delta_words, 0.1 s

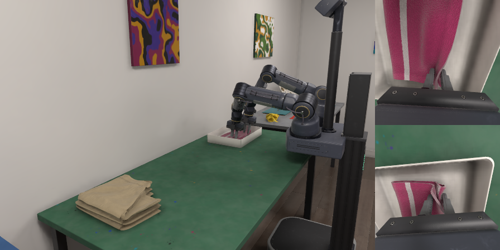R 427 582 2096, -9 99 6, 82 11 -56, 23. L 306 583 1917, -9 99 6, 82 10 -56, 16. Base. Camera 1416, 0 24 97, 100 2 0

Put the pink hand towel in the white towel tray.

R right 3 near 2 tipright 1 open 24 L right 3 near 2 tipnear 1 open 13 B500500500
